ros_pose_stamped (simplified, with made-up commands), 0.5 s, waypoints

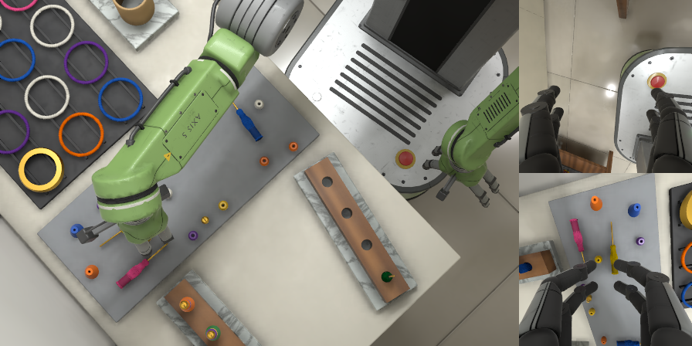R 612 -181 857, 10 -1 -100, -37 -93 -3, 24, tips 18 -20 146, 18 20 146, -18 20 147, -18 -20 146. L 140 239 393, -2 20 -98, 0 -98 -20, 126, tips 18 74 147, 18 -74 147, -18 -74 147, -18 74 147. Base. Camera 589 38 2146, -11 -9 -99, -59 81 0
right_pose: {position: {x: 0.6120, y: -0.1806, z: 0.8566}, orientation: {x: -0.980, y: 0.191, z: -0.050, w: 0.005}}
right_gripper: {position: 0.0240}
right_thumb: {thumb_x: 0.0184, thumb_y: -0.0201, thumb_z: 0.1464}
right_index: {index_x: 0.0184, index_y: 0.0199, index_z: 0.1463}
right_middle: {middle_x: -0.0184, middle_y: 0.0203, middle_z: 0.1466}
right_ring: {ring_x: -0.0184, ring_y: -0.0201, ring_z: 0.1465}
left_pose: {position: {x: 0.1402, y: 0.2388, z: 0.3926}, orientation: {x: -0.995, y: -0.001, z: 0.010, w: 0.103}}
left_gripper: {position: 0.1261}
left_thumb: {thumb_x: 0.0184, thumb_y: 0.0740, thumb_z: 0.1466}
left_index: {index_x: 0.0184, index_y: -0.0741, index_z: 0.1465}
left_middle: {middle_x: -0.0184, middle_y: -0.0741, middle_z: 0.1465}
left_ring: {ring_x: -0.0184, ring_y: 0.0741, ring_z: 0.1465}
base: {forward: 0.0000, left: 0.0000, turn_left: 0.000}

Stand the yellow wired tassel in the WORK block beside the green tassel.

right_pose: {position: {x: 0.6461, y: -0.2141, z: 0.8319}, orientation: {x: -0.979, y: 0.202, z: 0.002, w: 0.000}}
right_gripper: {position: 0.0239}
right_thumb: {thumb_x: 0.0184, thumb_y: -0.0202, thumb_z: 0.1463}
right_index: {index_x: 0.0184, index_y: 0.0200, index_z: 0.1462}
right_middle: {middle_x: -0.0184, middle_y: 0.0194, middle_z: 0.1469}
right_ring: {ring_x: -0.0184, ring_y: -0.0203, ring_z: 0.1467}
left_pose: {position: {x: 0.1399, y: 0.2388, z: 0.3926}, orientation: {x: -0.995, y: -0.001, z: 0.009, w: 0.103}}
base: {forward: 0.0002, left: -0.0001, turn_left: 0.001}
